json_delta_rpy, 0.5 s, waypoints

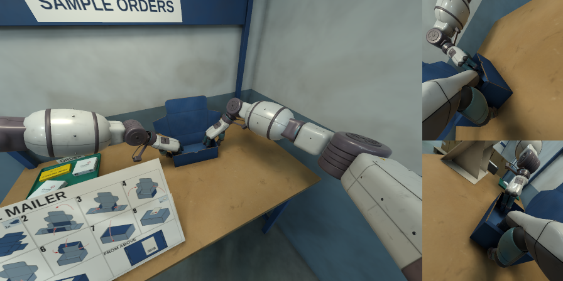R 818 18 25, 9 4 -99, -36 93 1, 5, tips 22 49 151, 30 75 153, 6 75 153. L 737 234 24, 34 10 -94, -30 95 0, 3, tips 21 -49 152, 28 -73 152, 7 -72 153. Base. Head 3 40. Camera 224 4 567, 77 4 -64, 5 -100 0

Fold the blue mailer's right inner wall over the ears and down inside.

{"right": {"position": {"x": 0.3, "y": 2.4, "z": 4.7}, "rotation": {"roll": 0.0, "pitch": 0.2, "yaw": 0.1}, "grip": 0.06, "thumb": {"thumb_x": 0.0, "thumb_y": -1.0, "thumb_z": 0.0}, "index": {"index_x": 0.0, "index_y": 1.0, "index_z": 0.0}, "middle": {"middle_x": 0.0, "middle_y": 1.8, "middle_z": 0.1}}, "left": {"position": {"x": 0.2, "y": -0.1, "z": -6.6}, "rotation": {"roll": 0.0, "pitch": 0.3, "yaw": 0.0}, "grip": 0.00, "thumb": {"thumb_x": 4.2, "thumb_y": -27.1, "thumb_z": -12.0}, "index": {"index_x": 0.8, "index_y": 14.3, "index_z": -5.3}, "middle": {"middle_x": -0.4, "middle_y": 7.6, "middle_z": -3.2}}, "base": {"forward": 0.0, "left": 0.1, "turn_left": 0.0}}
